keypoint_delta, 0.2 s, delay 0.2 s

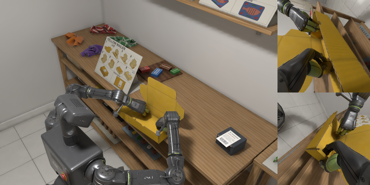R 153 1138 1089, 36 93 13, -67 16 72, 13, tips 16 36 122, 23 64 124, 6 63 124, -10 40 61, -21 40 55. L 24 1141 1270, 35 77 53, -85 2 53, 0, tips 17 -45 120, 25 -58 125, 4 -55 123, -10 -43 56, -22 -42 51. Base. Camera 2022, 0 61 79, 100 0 0

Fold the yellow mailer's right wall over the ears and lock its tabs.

R499503503495501503513498484t502518494i499491498m499489497r499502499l500501499 L501507502496501500496502501t503474485i496514494m501514492r500500500l501501501 B500500500
